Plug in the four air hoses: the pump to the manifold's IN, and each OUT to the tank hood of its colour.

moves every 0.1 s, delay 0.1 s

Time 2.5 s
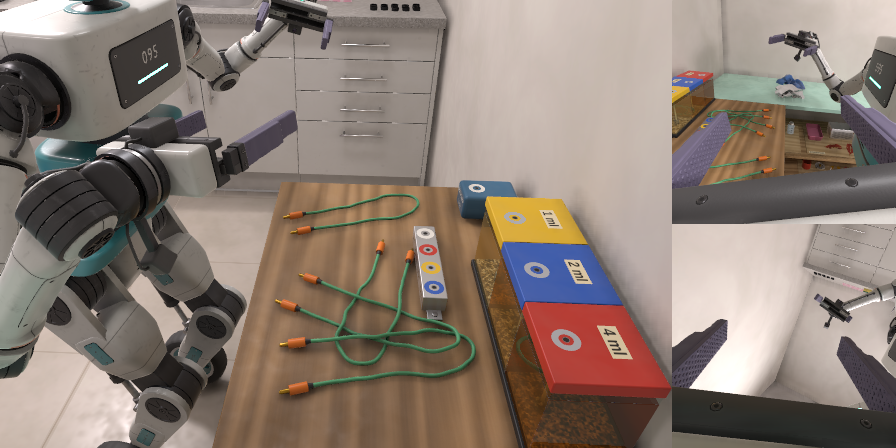C535 R476566403540507591410518539128e401618355 L479574526499507400403476500128e423617594

B510500516
B510500515
B510500515
B510500515
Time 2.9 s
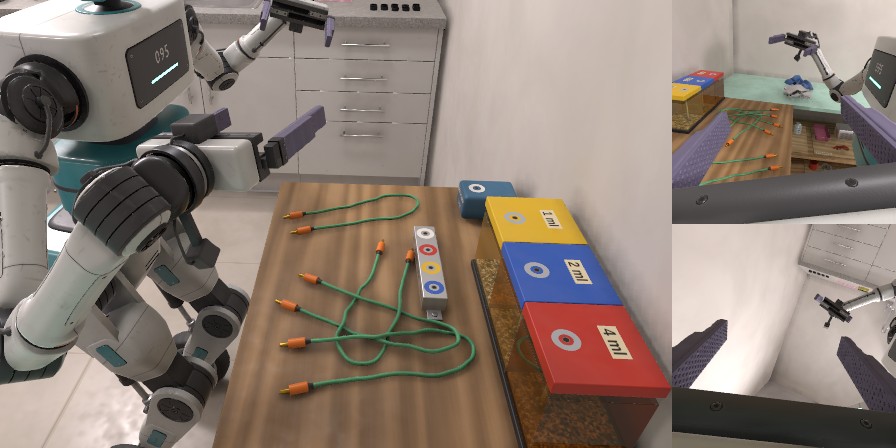C535 R483566406536507593408518534128e411618355 L481573529503507400403476495128e422617595

B509500514
B508500513
B508500512
B508501511
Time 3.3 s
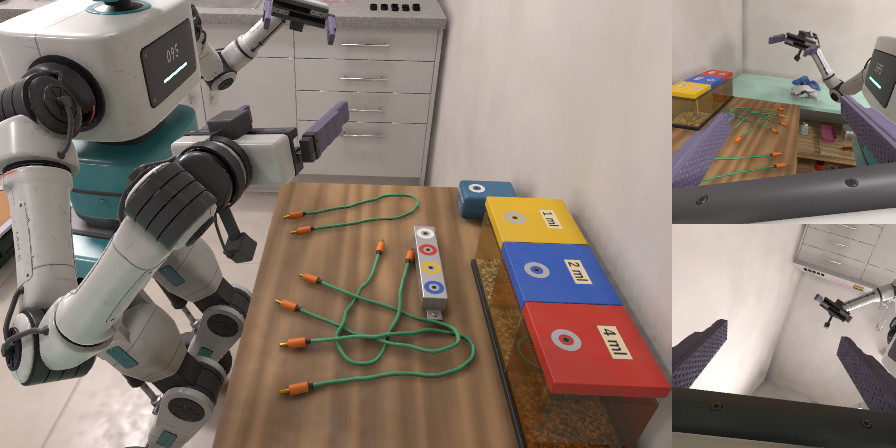C535 R490566409532507594406518530128e420618355 L483573532507507401403476491128e421617596

B507501510
B505500509
B505499507
B504500506
